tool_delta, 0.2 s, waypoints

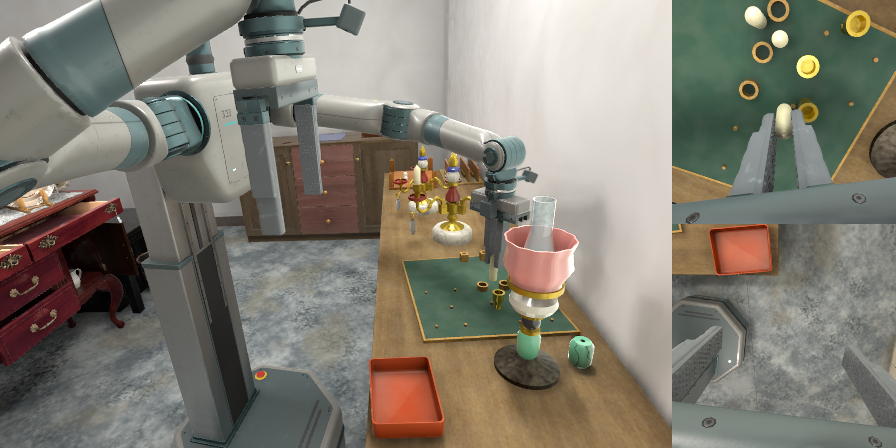R -64 153 466, 0 100 0, -26 0 -96, 128. L 343 471 863, -1 100 0, 50 1 -87, 16. Base. Camera 594, -3 37 93, 100 9 0

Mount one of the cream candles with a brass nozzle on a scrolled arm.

R500500500 L486530488499501500484 B500500500
